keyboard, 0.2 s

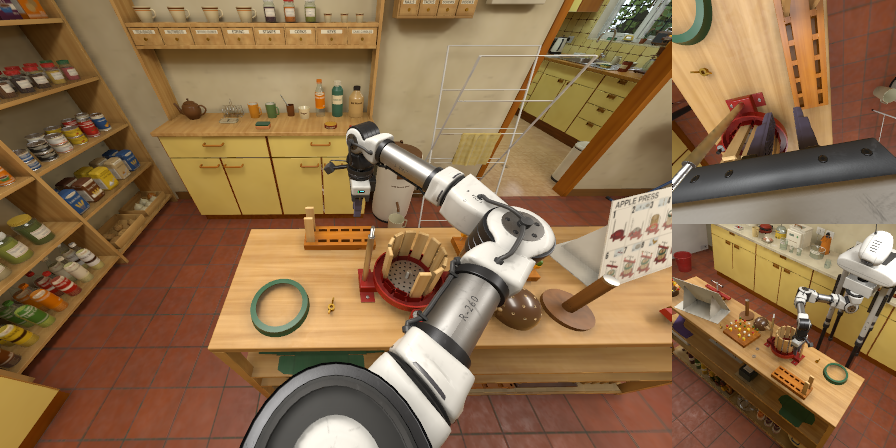R 64 449 530, 0 100 0, -2 0 100, 27. Base. Head 0 44. Camera 666, 0 69 72, 100 0 0

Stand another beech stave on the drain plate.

> a50 f1 w15
